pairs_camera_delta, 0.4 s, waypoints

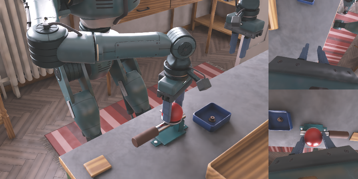R 108 61 781, -1 82 57, -58 46 -67, 57. L 351 -128 946, 0 82 57, -62 -45 65, 30. Base. Camera 586, 0 -82 -57

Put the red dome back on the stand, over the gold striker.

R: position x=+0 y=+0 z=+0 rotation rx=-0.5 ry=+36.9 rz=+25.5 grip=-9 | L: position x=+0 y=+0 z=+0 | base forward=+0 left=+0 turn_left=+0.0
